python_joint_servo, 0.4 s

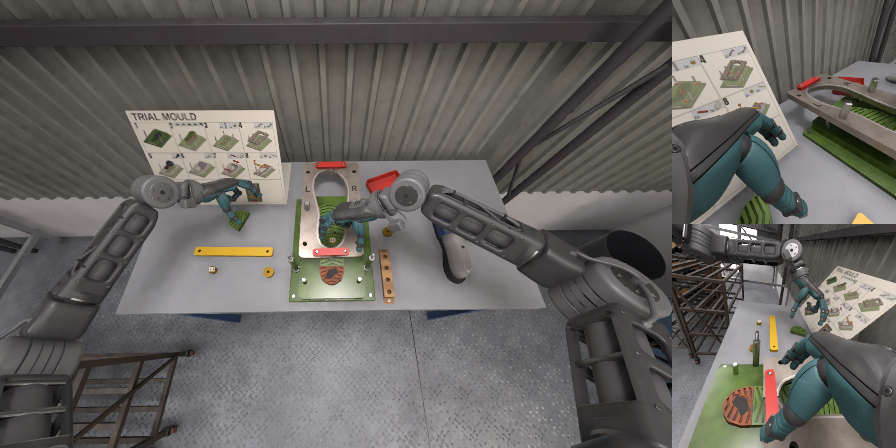R joints 64 40 -74 102 100 -57 -10, 451 -13 127, -35 19 -92, 38 92 4, 88, tips 15 -5 125, 24 98 126, 6 99 125, -10 40 66. L joints 33 54 -33 93 85 -58 0, 571 265 98, -15 -40 -90, -92 40 -2, 86, tips 15 4 124, 23 -99 126, 6 -97 125, -10 -40 66. Torso joints 341. Base. Head 0 63. Camera 223 0 673, 45 0 -89, 0 -100 0
right.servo_j([1.116, 0.703, -1.299, 1.776, 1.743, -0.991, -0.174])
right.gripper.move(0.088)
right.move_thumb(0.015, -0.005, 0.125)
right.move_index(0.024, 0.098, 0.126)
right.move_middle(0.006, 0.099, 0.125)
right.move_ring(-0.010, 0.040, 0.066)
left.servo_j([0.573, 0.934, -0.579, 1.617, 1.492, -1.015, 0.003])
left.gripper.move(0.086)
left.move_thumb(0.015, 0.004, 0.124)
left.move_index(0.023, -0.099, 0.126)
left.move_middle(0.006, -0.097, 0.125)
left.move_ring(-0.010, -0.040, 0.066)
torso.move(0.341)
base.move(0.000, 0.000, 0.000)
head.move(-0.002, 1.103)

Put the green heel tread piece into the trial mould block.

right.servo_j([1.175, 0.696, -1.433, 2.016, 1.383, -0.950, -0.220])
right.move_thumb(0.014, -0.005, 0.124)
left.servo_j([0.582, 1.015, -0.644, 1.656, 1.248, -0.976, 0.024])
left.gripper.move(0.087)
left.move_thumb(0.015, 0.005, 0.124)
left.move_index(0.023, -0.098, 0.126)
head.move(-0.003, 1.102)
